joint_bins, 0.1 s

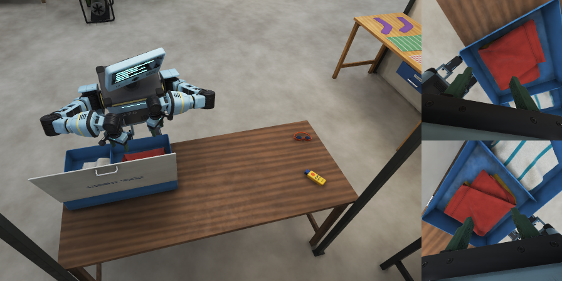R joints 141 34 -91 104 -63 98 -68, 440 -138 309, -9 0 -100, -65 -76 5, 70. L joints 134 28 -78 112 -63 102 -45, 376 82 311, -9 0 -100, 70 -71 -7, 70. Torso joints 399. Base. Camera 1508 -29 1488, -61 24 -75, 33 94 3

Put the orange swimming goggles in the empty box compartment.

128 128 128 128 128 128 128 162 128 128 128 128 128 128 128 163 128 131 141 129
